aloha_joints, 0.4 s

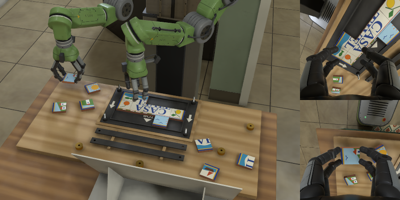R joints 21 -34 53 91 124 143 5, 356 -306 61, 0 0 -100, -14 99 0, 45, tips 18 -29 146, 18 31 146, -18 31 146, -18 -30 146. L joints -34 -14 49 79 116 152 7, 395 -19 88, 0 0 -100, 80 59 0, 57, tips 18 36 146, 18 -36 147, -18 -36 146, -18 36 146. Torso joints 799. Base. Camera 1417 334 1004, -72 -21 -66, -29 96 1
[-0.599, -0.236, 0.854, 1.384, 2.030, 2.659, 0.123, 0.45, 0.018, 0.036, 0.146, 0.018, -0.036, 0.147, -0.018, -0.036, 0.146, -0.018, 0.036, 0.146, 0.372, -0.594, 0.933, 1.590, 2.163, 2.491, 0.084, 0.36, 0.018, -0.029, 0.146, 0.018, 0.031, 0.146, -0.018, 0.031, 0.146, -0.018, -0.030, 0.146, 0.799, 0.000, 0.000, 0.000]

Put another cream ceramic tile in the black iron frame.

[-0.353, -0.213, 0.808, 1.452, 1.903, 2.797, 0.608, 0.45, 0.018, 0.036, 0.147, 0.018, -0.037, 0.147, -0.018, -0.037, 0.146, -0.018, 0.036, 0.146, 0.031, -0.560, 1.009, 1.519, 2.091, 2.577, -0.062, 0.24, 0.018, -0.019, 0.143, 0.018, 0.015, 0.143, -0.018, 0.015, 0.142, -0.018, -0.014, 0.142, 0.800, 0.000, 0.000, 0.000]
